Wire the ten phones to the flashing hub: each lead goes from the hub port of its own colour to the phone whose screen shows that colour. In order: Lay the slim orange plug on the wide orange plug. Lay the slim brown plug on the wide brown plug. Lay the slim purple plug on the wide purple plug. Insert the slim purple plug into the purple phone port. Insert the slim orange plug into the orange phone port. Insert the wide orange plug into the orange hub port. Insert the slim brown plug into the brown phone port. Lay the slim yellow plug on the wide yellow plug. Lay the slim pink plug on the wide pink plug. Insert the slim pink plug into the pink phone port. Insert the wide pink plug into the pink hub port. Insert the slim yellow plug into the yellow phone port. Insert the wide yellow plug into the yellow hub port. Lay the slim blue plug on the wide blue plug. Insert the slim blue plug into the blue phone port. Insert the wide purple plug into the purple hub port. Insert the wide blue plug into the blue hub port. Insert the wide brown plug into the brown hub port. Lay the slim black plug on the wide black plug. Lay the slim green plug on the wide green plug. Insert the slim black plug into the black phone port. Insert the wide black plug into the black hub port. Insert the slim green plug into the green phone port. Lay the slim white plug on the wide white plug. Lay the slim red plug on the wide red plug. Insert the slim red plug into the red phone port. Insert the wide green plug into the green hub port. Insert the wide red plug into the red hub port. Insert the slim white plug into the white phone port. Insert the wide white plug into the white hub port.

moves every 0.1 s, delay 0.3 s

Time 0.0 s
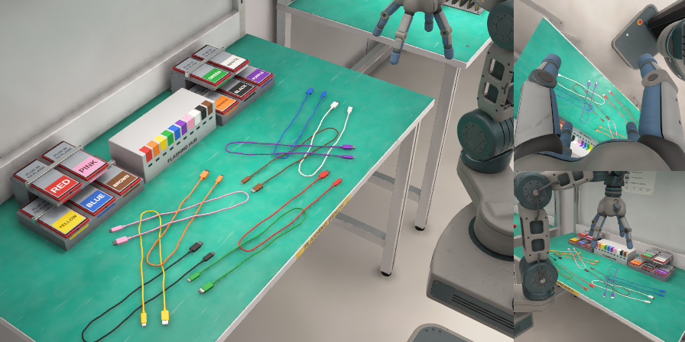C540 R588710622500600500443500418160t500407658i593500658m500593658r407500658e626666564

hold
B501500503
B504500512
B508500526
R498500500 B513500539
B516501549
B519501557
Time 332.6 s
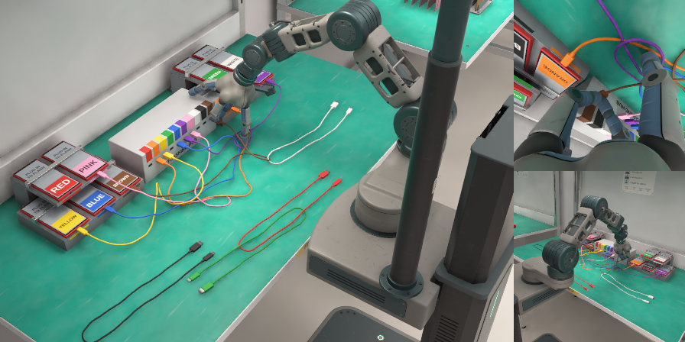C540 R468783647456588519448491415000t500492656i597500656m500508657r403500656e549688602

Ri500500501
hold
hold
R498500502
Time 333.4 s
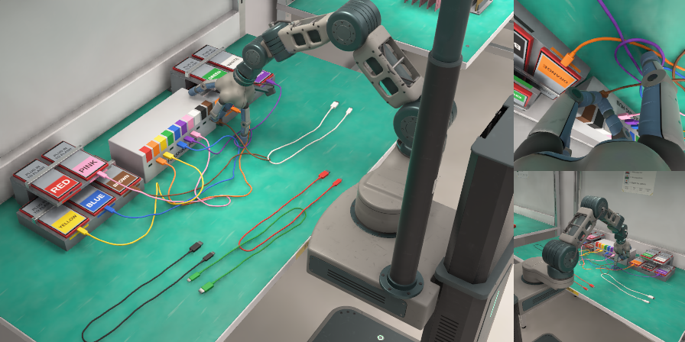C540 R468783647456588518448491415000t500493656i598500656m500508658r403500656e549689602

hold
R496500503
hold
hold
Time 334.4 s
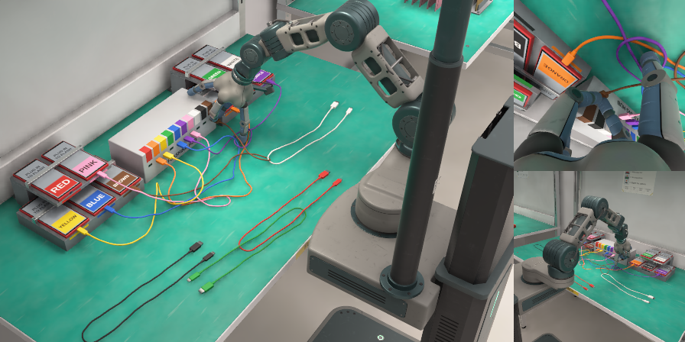C540 R467783648457588518448492415000t500493656i598500656m500509658r403500656e548689603

hold
hold
hold
R500500500500500500500
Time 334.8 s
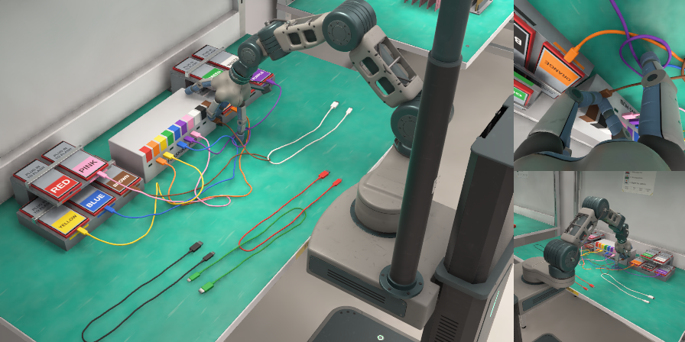C540 R465783649456588519448492415000t500493656i598500656m500509658r403500656e547690604

hold
hold
hold
hold
Rt500526480i503500498m500458461r498500499
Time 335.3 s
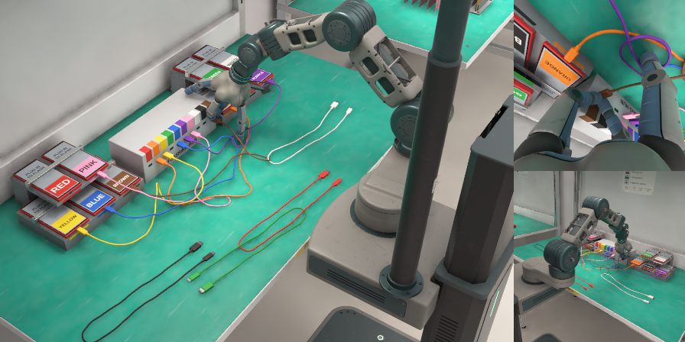C540 R465783649456588519448492415000t500493656i598500656m500509658r403500656e547690604

R499500501t500515490i512500493m500473479r488500494
Rt500498499i518500488m500496495r485500491
Rt500491502i515500491m500507500r477500484
R499500501t500490502i514500490m500508500
Rt500490503i510500492
Rt500492503i507500494m500503501r495500496
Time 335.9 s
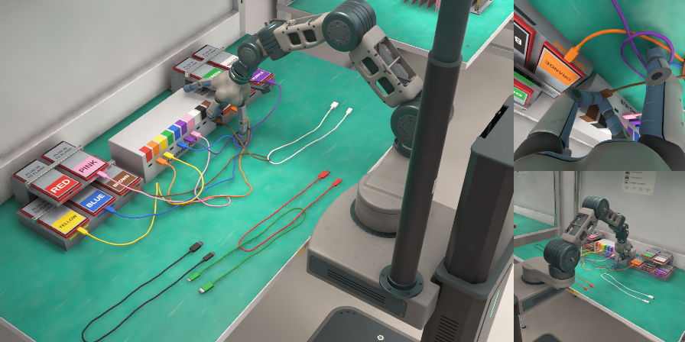C540 R465783649456588518448492415000t500493655i608500650m500509657r394500652e547690604

Ri504500496
hold
Rt500495502
R500500501
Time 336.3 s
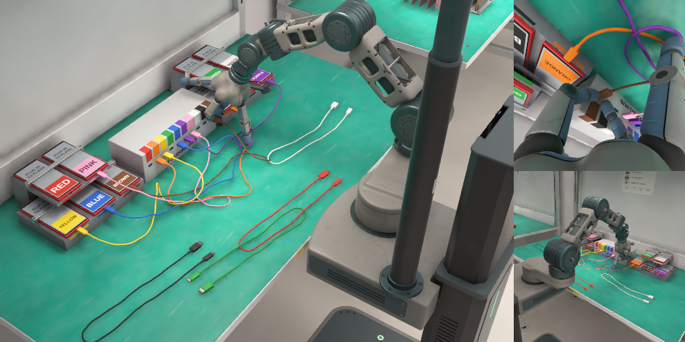C540 R465783649456588518448492415011t500485656i621500641m500516657r377500639e547690604

hold
Rt500496502
Rt500497502
Rt500498502
hold
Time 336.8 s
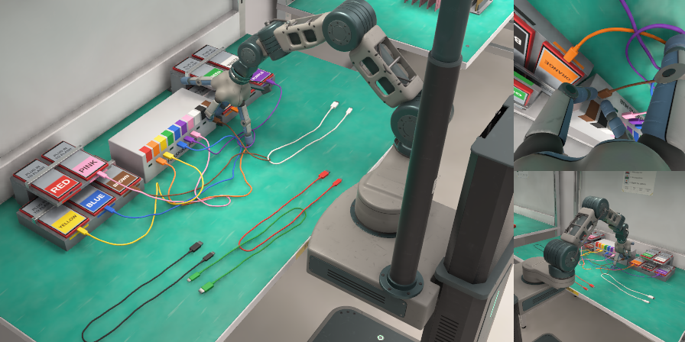C540 R465783649456588519448492415015t500482658i624500638m500516658r376500638e547689604

Rt500498501
R502500498501501498500t500498501
R508499493504503494500
R513500488504504493500t500501499
R513500488t500503499
R511503493501501498500t500503499
R506507497
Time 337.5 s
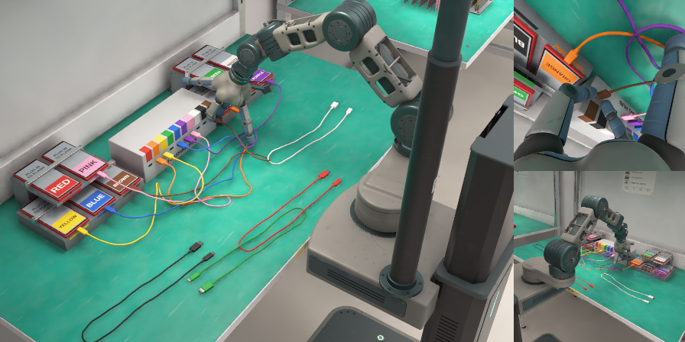C540 R467783648460589522446496416016t500481659i624500638m500516658r376500638e547688602

R501509498
R499508500
R500505500
Ri501500499
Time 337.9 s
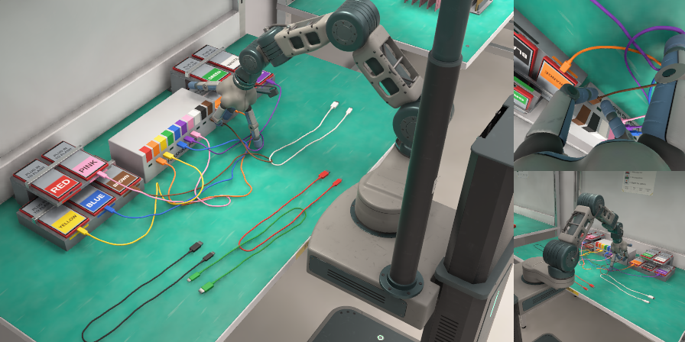C540 R472784645464590525444500417013t500484658i623500638m500516658r376500638e548686598

hold
R500500500t500503500m500497500
Rt500506497i499500501m500492496r501500500
Rt500502500i501500500m500497500r500500499
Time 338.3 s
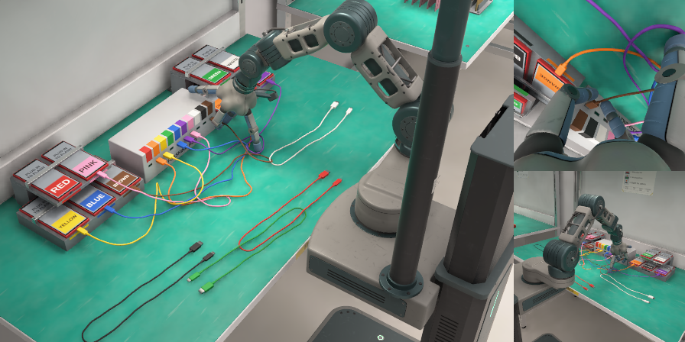C540 R472786644464590525444500417013t500484658i623500638m500516658r376500638e547687599

hold
Rt500499501m500502501r499500499
hold
hold
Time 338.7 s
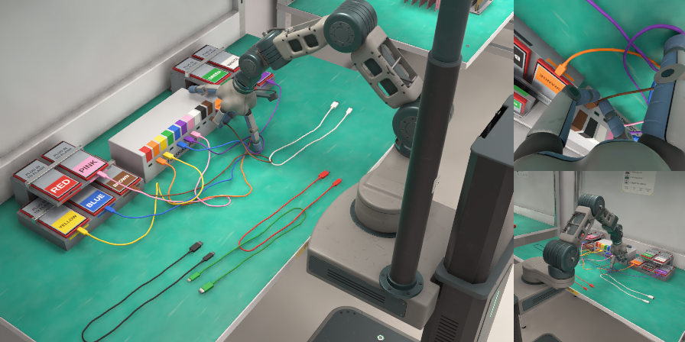C540 R472786644464590525444500417004t500488657i623500639m500511656r377500639e547687599

Rr500500501
R499500501
R497500502
R496500503
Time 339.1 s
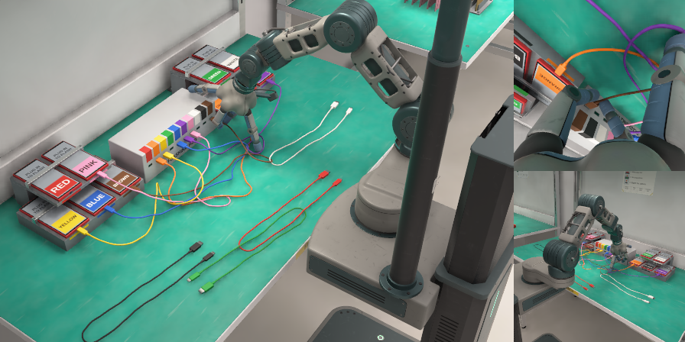C540 R472786644464590525444500417007t500487658i624500638m500513657r376500637e547687599

R495500503
R495499504m500499501
R494499506
R492499507
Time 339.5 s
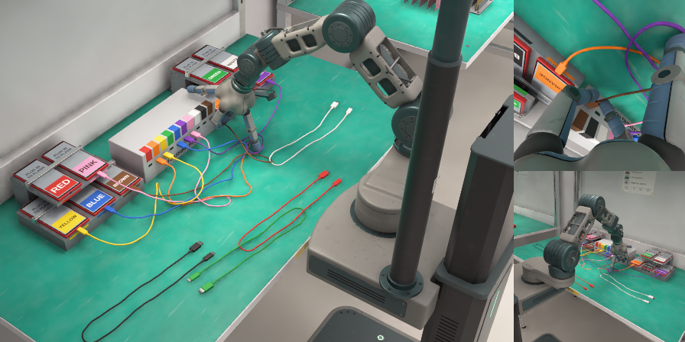C540 R471786645464590524444500417007t500487658i624500638m500513657r376500638e546688599

R492498508m500497499
R493498509m500495498
hold
R495498509m500493497
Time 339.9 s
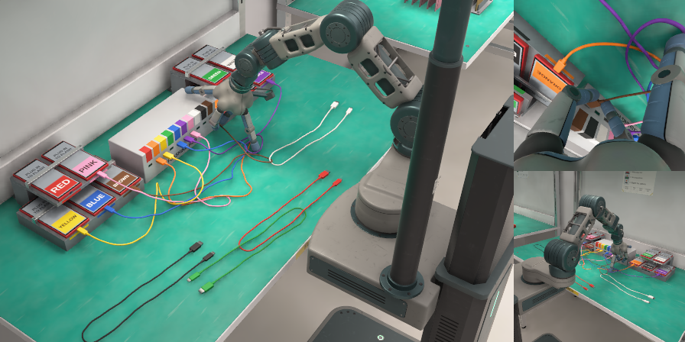C540 R469787645465591523445500417010t500487658i624500638m500516659r376500638e545688600

Rm500491496
Rm500491496
Rt500502499m500490495
Rm500490495
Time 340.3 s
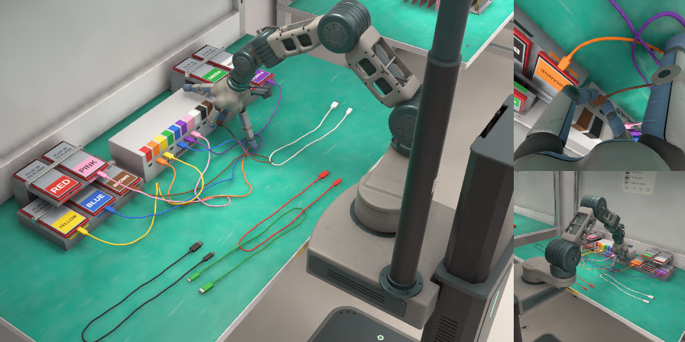C540 R468786647464590524444500417012t500486658i624500638m500517660r376500638e544689601

R501499500t500503499m500489495
R503500499t500504498m500489495
R503500499m500489494
R503500499t500505498m500488494
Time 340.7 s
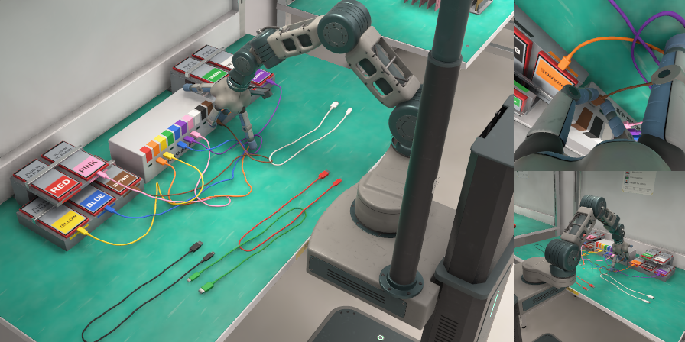C540 R468786647464590524444500417012t500485658i624500638m500516659r376500638e544689601

hold
Rt500506497m500488494
Rm500487494
Rt500507497m500487493
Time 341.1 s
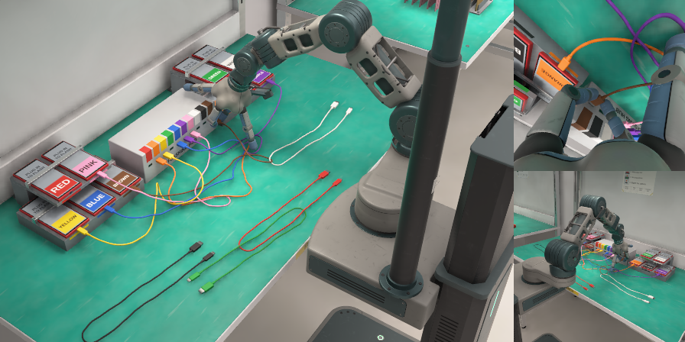C540 R468786647464590525444500417011t500485659i624500638m500515659r376500638e545688600

Rt500507497m500486493
Rt500508496
Rt500509495m500484491
Rt500519489i497500503m500471482r503500502
Rt500529480i494500505m500458466r506500505
Rt500533476i493500506m500452458r507500506
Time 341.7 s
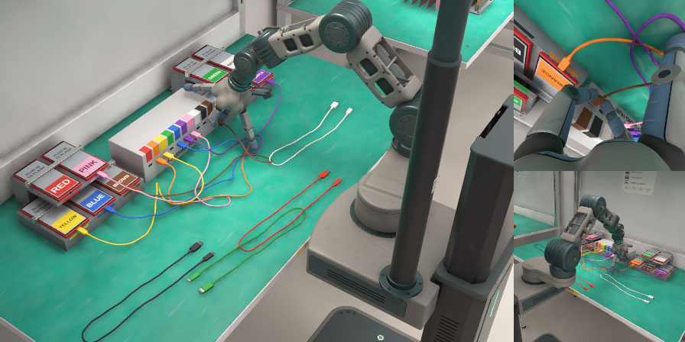C540 R468786647464590525444500417011t500485658i624500638m500515659r376500638e545688600

Rt500532477i493500506r507500505
Rt500531478i493500505m500452457r507500505
Ri493500505r507500505
Ri493500505r507500505
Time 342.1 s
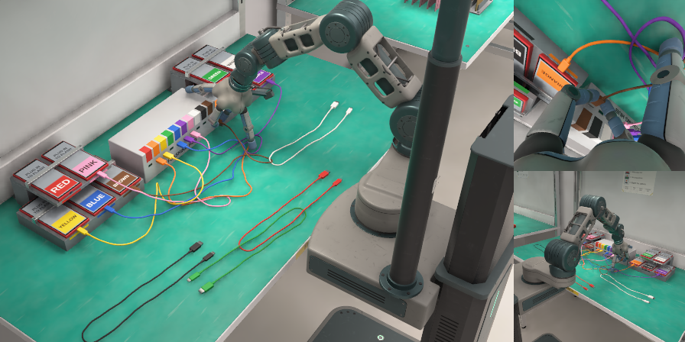C540 R469786646464590525444500417008t500487657i618500643m500515658r382500643e545688600

Rt500531477i493500505m500453458r507500505
Ri493500505r507500504
Ri495500503r507500504
Ri499500501r507500504
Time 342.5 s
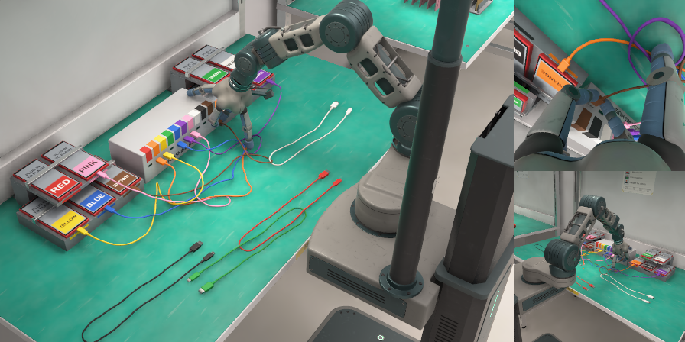C540 R469786646464590525444500417008t500487657i611500649m500515658r391500649e545688600

Rr508500504
R499501500
R497501502i502500499
R495501503
R493501505
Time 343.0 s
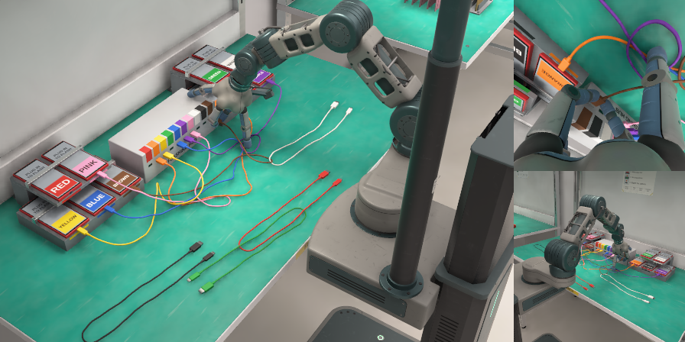C540 R469786646464590525444500417008t500488656i607500652m500515658r394500652e545688600

R492501505
R492501505
hold
hold
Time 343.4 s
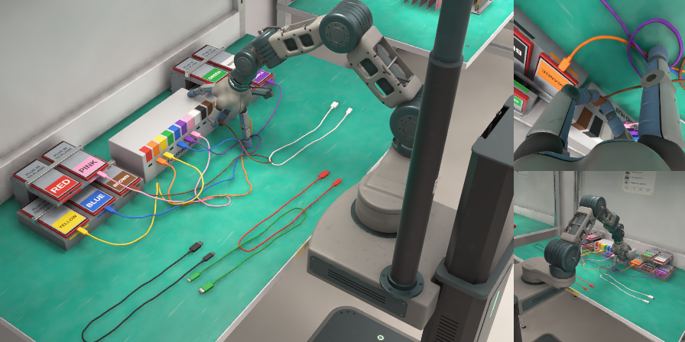C540 R468786647464590525444500417008t500488656i608500651m500515658r394500651e544689601

R491501506
R490501507
R489501507
hold
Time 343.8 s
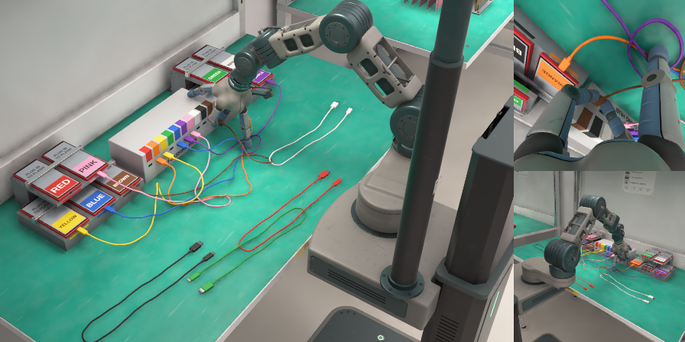C540 R468786647464590525444500417008t500488656i609500651m500515658r394500651e544689601

hold
hold
hold
R494501503
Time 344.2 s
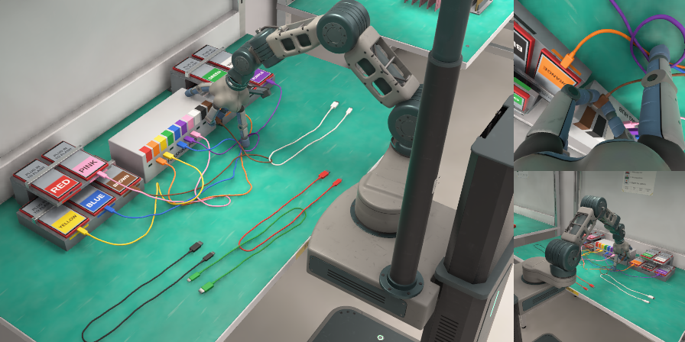C540 R467786648463590525444500417008t500488656i610500650m500515659r395500652e543689601

hold
R494501503
hold
hold
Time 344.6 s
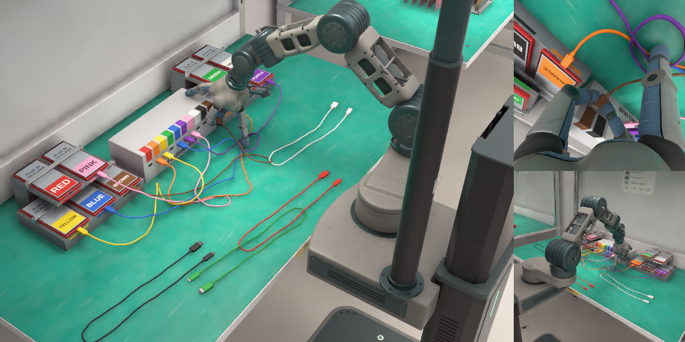C540 R467786648464590525444500417008t500488656i610500650m500515659r395500652e543689601

R498499501
R502497499
R505491498
R508485496r506500503
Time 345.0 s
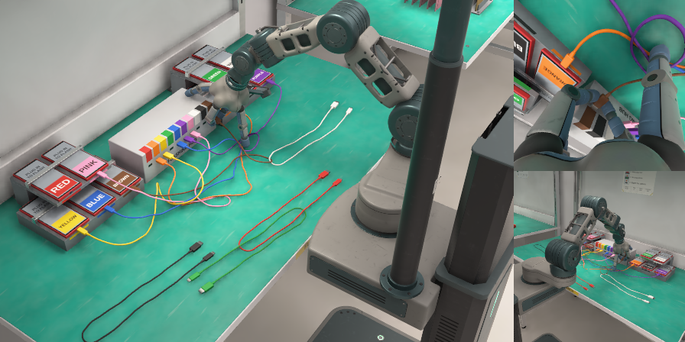C540 R467786648463590525444500417008t500488656i610500650m500515659r395500652e543689601

R510477495499502499500e514489493
R513474497498506499500e515489491
R524483503496516496500e510491494
R534497508494527493500e503495497
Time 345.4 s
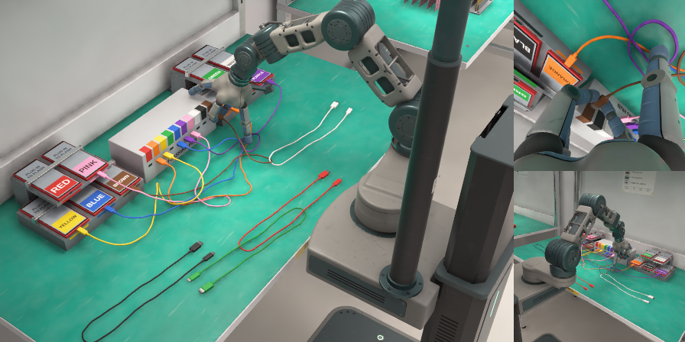C540 R469782647464590525444500417008t500488656i609500650m500515659r401500655e546687600

R538507511492533492500e499500503
R540511512490534493500e498503508
R541512513489534495500e500505513
R541512514489535496500e504505514
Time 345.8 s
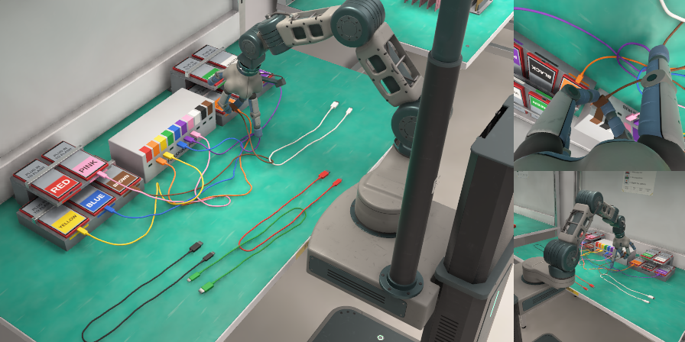C540 R481776649477594527423500437008t500488656i609500650m500515659r402500655e551683597

R541512513489535497500e505507517
R540512513489534498500e509508518
R539512513489532500500
R536513512490529502500
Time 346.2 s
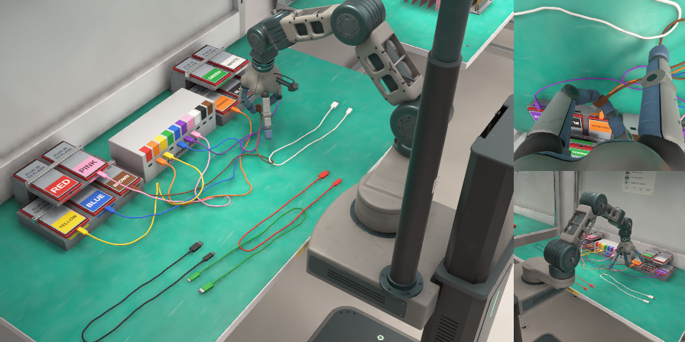C540 R499781654496598518401499483008t500488656i609500650m500515659r402500656e551684601

R525516509493520502500
R513517506496510501500
R504518503
R501516502
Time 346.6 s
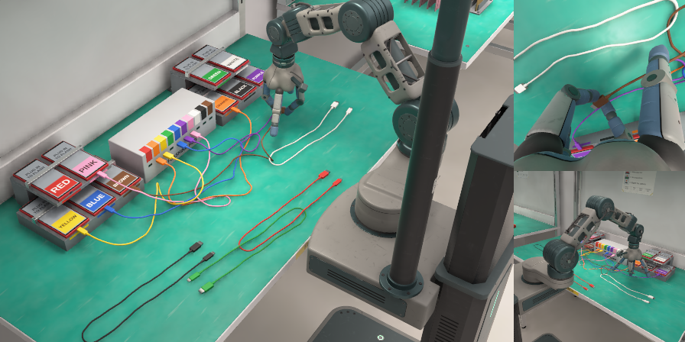C540 R513786659501600505403500524008t500488656i609500650m500515659r402500656e557687609

R501511501
R500506501
R500503500
hold
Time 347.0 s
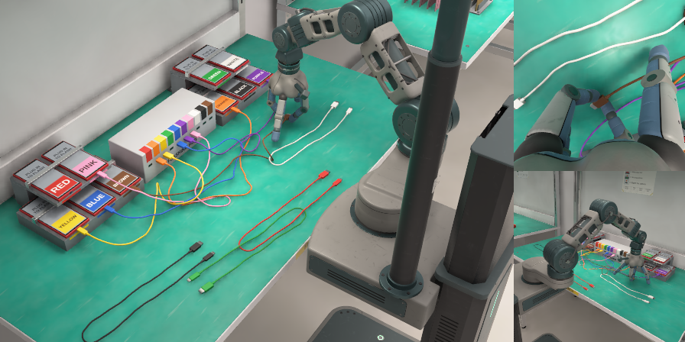C540 R516794661500600501406500533008t500488656i609500650m500515659r402500656e557691613

hold
hold
hold
Rt500517490m500472482
Rt500499500m500499500
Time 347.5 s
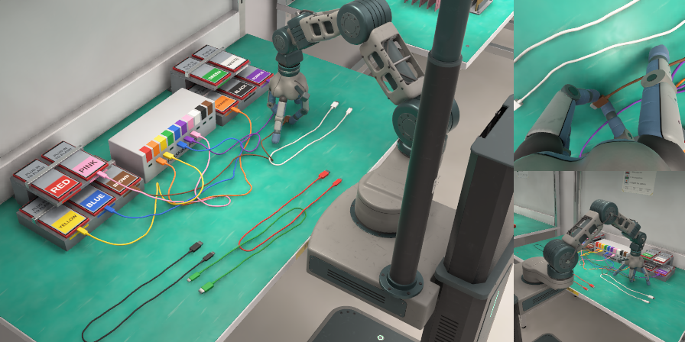C540 R517795661500600501405500533009t500488656i609500650m500516659r402500656e557691614

Rt500498500m500502500
Rt500496500m500503500
Rt500494500i504500497m500505499r492500496
Rt500493500i507500495m500504498r483500490
Rt500496501m500502499r482500489
Rt500499501i506500495m500500499r483500488
R500495501i506500495m500499500r489500491
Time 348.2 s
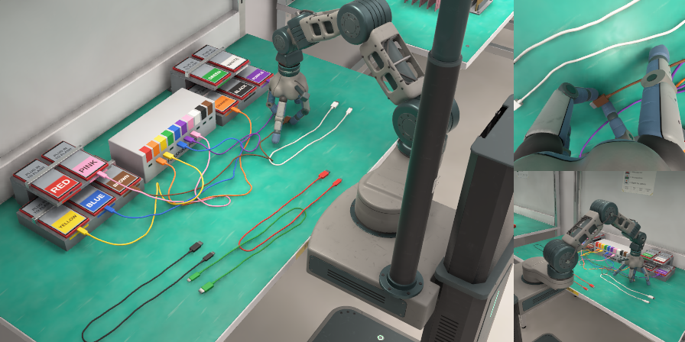C540 R517795661500600501405500533018t500483656i610500650m500520659r401500655e557691614

R500486501501501500500i506500495r493500494
R501478503503501499500i505500495r496500497
R503474507505500498500i505500496
R504473510507500497500r499500499
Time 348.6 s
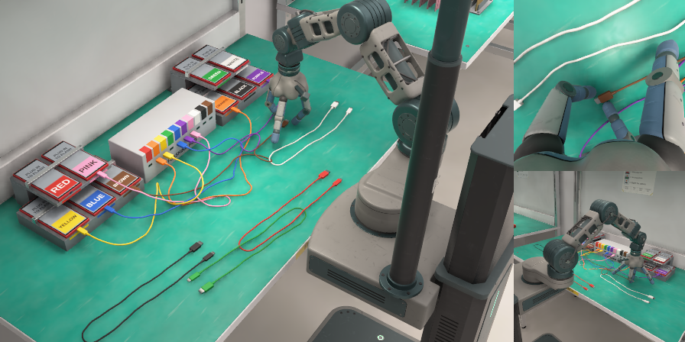C540 R517794661500600501405500533023t500479657i618500644m500522658r381500642e557691613

R504475512509500496500
R503480511508500497500
R502487508505500498500
R502493505503500498500
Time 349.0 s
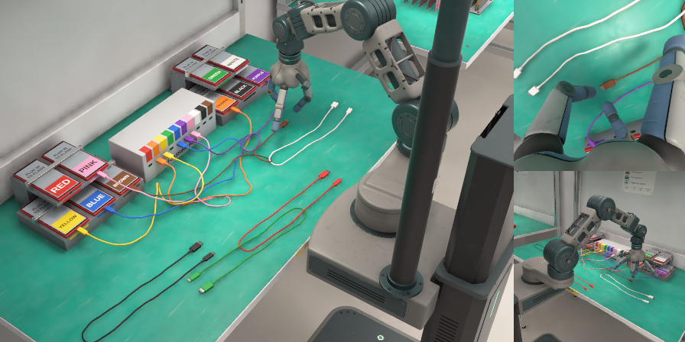C540 R518784664502600508406500533023t500479657i624500638m500521658r377500639e558686610

hold
R500499500
hold
R500500500
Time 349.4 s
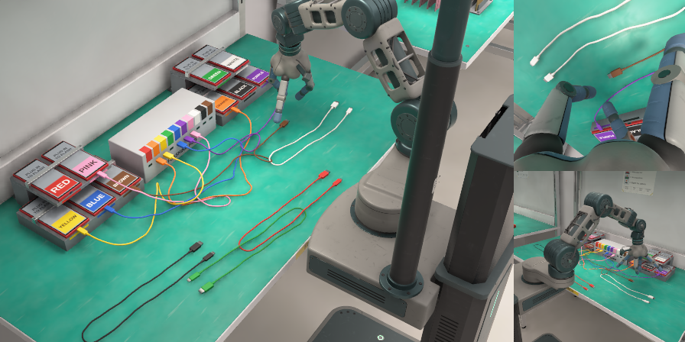C540 R519778668506598517406500533023t500479657i624500638m500521658r376500638e558684607

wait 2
Rt500505500m500494500
hold
Rt500505500m500494500
Rt500503499m500495498
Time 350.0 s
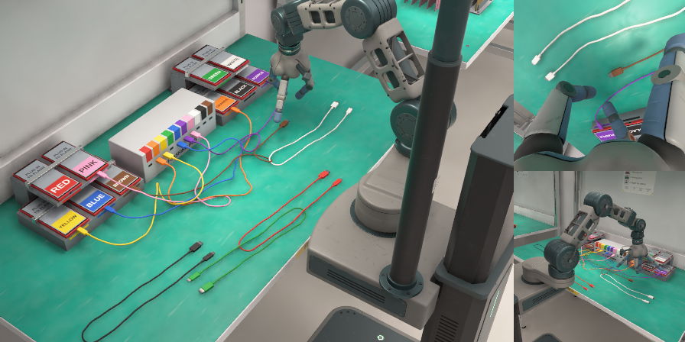C540 R519777668506598517406500533022t500480657i624500638m500521658r376500638e558684607

Rt500512494i497500502m500481490r503500503
Rt500504498i499500500m500493497r500500501
Rt500509495i496500503m500486491r503500503
Rt500509495i493500505m500486491r507500505
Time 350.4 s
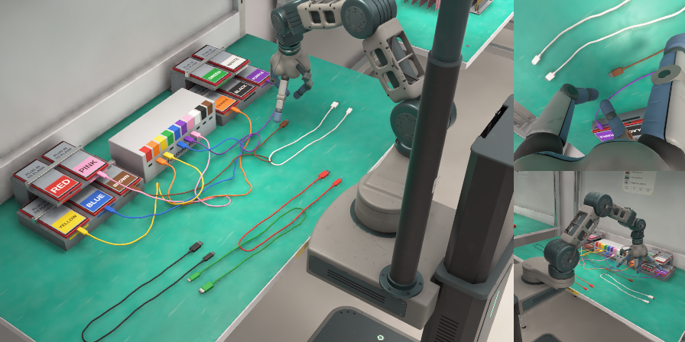C540 R519777668506598517406500533010t500485657i624500638m500514658r376500638e558684607

Rt500496502i502500499m500505503r499500499
Rt500496502i500500501m500504502r501500501
Ri498500502r502500502
Rt500501499i495500504m500497498r505500504
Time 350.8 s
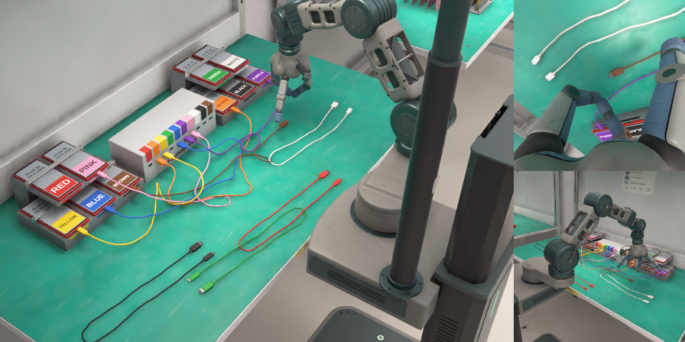C540 R519777668506598517406500533000t500491654i620500641m500505653r380500642e558684607

Rt500509496i496500503m500487493
Rt500507496m500490494
Rt500498500i503500498m500502500r497500497
Rt500489502i507500495m500514503r493500494
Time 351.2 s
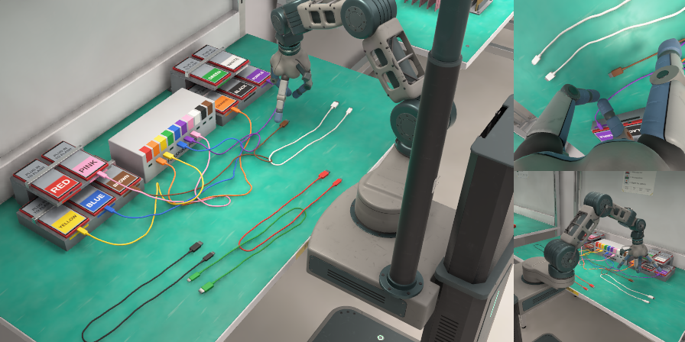C540 R519777668506598517406500533001t500488656i618500643m500508655r382500644e558684607

Rt500487503i507500494m500518504r492500493
Rm500514504
Rt500496501r497500498
hold
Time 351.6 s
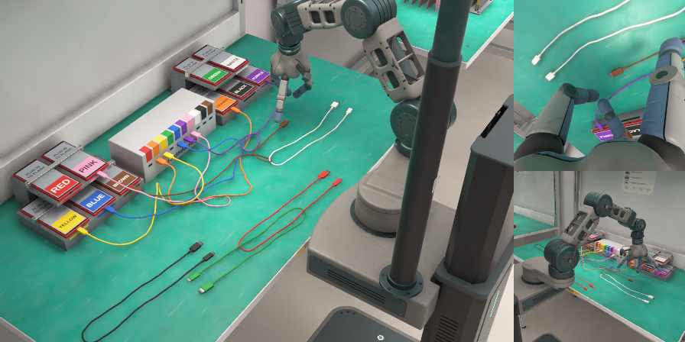C540 R519777668506598517406500533009t500484656i621500641m500512655r380500641e558684607

hold
hold
hold
hold
